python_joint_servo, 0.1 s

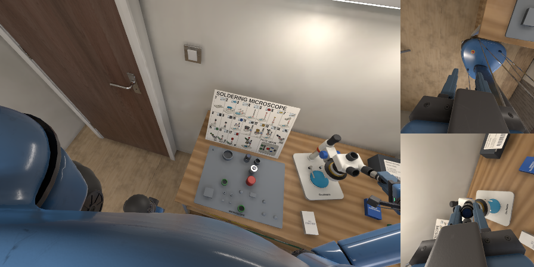R joints 55 5 111 39 -79 14, 469 -536 315, 80 -7 -59, -55 -47 -69, 29. L joints 9 -52 136 0 -80 -9, 137 223 148, 5 0 -100, 0 -100 0, 42. Torso joints 831. Base. Camera 95 20 941, 49 15 -86, 30 -95 0
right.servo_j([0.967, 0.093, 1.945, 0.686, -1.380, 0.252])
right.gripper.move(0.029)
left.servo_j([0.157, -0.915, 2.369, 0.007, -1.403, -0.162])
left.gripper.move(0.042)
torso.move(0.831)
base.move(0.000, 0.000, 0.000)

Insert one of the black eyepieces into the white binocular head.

right.servo_j([0.959, 0.093, 1.931, 0.690, -1.366, 0.255])
right.gripper.move(0.020)
left.servo_j([0.161, -0.914, 2.369, 0.007, -1.403, -0.165])
base.move(0.000, 0.000, 0.001)
